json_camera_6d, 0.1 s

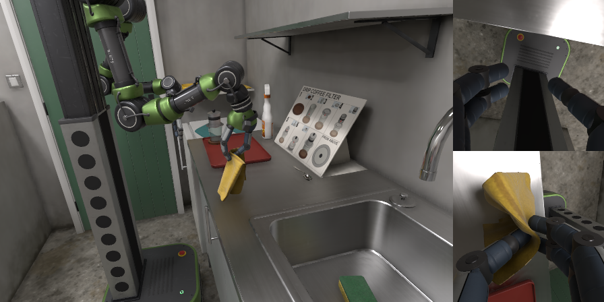R 16 13 809, -27 92 29, -94 -19 -27, 0, tips 0 -6 146, 12 8 147, -12 7 147. L -223 -77 1257, 6 93 37, 32 33 -89, 40, tips 0 29 145, 12 -28 146, -12 -28 147. Base. Camera 453, -6 -93 -36
{"right": {"position": [0.016, 0.013, 0.809], "rotation": [0.196, 0.343, -0.919, -0.943, -0.190, -0.272], "gripper": 0.000, "thumb": [0.000, -0.006, 0.146], "index": [0.012, 0.008, 0.147], "middle": [-0.012, 0.007, 0.147]}, "left": {"position": [-0.223, -0.077, 1.257], "rotation": [0.945, -0.175, 0.277, 0.321, 0.327, -0.888], "gripper": 0.040, "thumb": [0.000, 0.029, 0.145], "index": [0.012, -0.028, 0.146], "middle": [-0.012, -0.028, 0.147]}, "base": [0.000, 0.000, 0.000]}

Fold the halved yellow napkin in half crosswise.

{"right": {"position": [0.036, 0.036, 0.823], "rotation": [0.200, 0.345, -0.917, -0.934, -0.216, -0.285], "gripper": 0.000, "thumb": [0.000, 0.005, 0.141], "index": [0.012, -0.001, 0.143], "middle": [-0.012, -0.001, 0.144]}, "left": {"position": [-0.223, -0.076, 1.257], "rotation": [0.945, -0.175, 0.277, 0.321, 0.327, -0.889], "gripper": 0.040, "thumb": [0.000, 0.029, 0.145], "index": [0.012, -0.028, 0.146], "middle": [-0.012, -0.028, 0.147]}, "base": [0.000, 0.000, 0.000]}
